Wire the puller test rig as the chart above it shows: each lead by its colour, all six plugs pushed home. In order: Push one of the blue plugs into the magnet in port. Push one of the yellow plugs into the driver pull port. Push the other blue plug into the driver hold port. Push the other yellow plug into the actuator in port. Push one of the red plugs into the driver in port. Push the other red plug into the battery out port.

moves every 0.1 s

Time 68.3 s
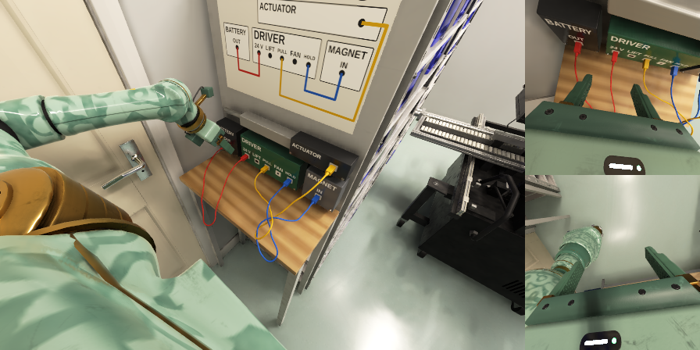C545 R606576192500600500575499434110e571481144 L469596376535585540576500435070e390544313 E541545

hold
hold
hold
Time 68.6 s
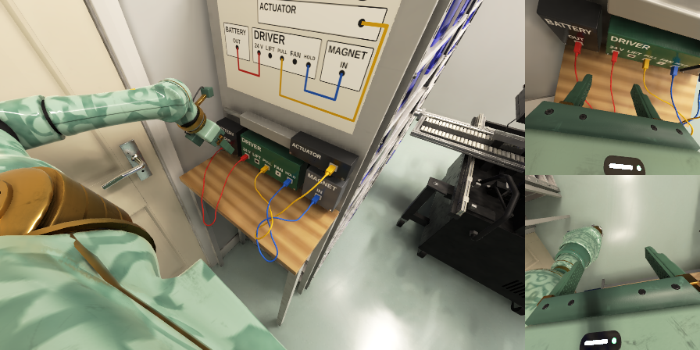C545 R606576192500600500575499434110e571481144 L469596376535585540576500435070e390544313 E541545

done
